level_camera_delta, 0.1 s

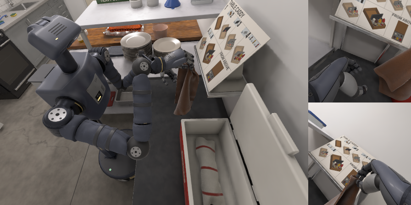R 109 407 525, 62 74 25, 69 -67 29, 2, tips 12 42 123, 21 59 126, 4 58 126, -13 51 121, -28 54 110. L 50 661 690, 35 53 -77, -91 0 -42, 46, tips 15 -17 124, 21 -77 125, 4 -77 125, -12 -77 122, -28 -79 109. Base. Camera 848, -7 78 62, 100 9 0

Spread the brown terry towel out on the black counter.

R504500502501517498498t505516494i499487495m501493497r500500500l500500500 L500503487500492500501t500500500i500501500m500500500r500499500l500499500 B500500500
